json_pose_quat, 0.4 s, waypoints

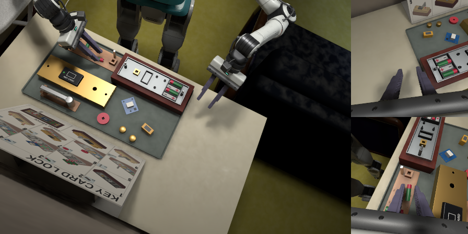R 427 -152 55, 1 53 -85, 100 -3 0, 28. L 530 306 123, 48 -21 -85, -41 -91 0, 41. Base. Camera 944 121 1044, -33 9 -94, -21 96 16
{"right": {"position": [0.427, -0.152, 0.055], "rotation": [0.192, -0.690, -0.669, -0.196], "gripper": 0.028}, "left": {"position": [0.530, 0.306, 0.123], "rotation": [0.056, 0.940, -0.203, 0.267], "gripper": 0.041}, "base": [0.000, 0.000, 0.000]}

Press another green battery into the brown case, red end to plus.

{"right": {"position": [0.427, -0.151, 0.032]}}
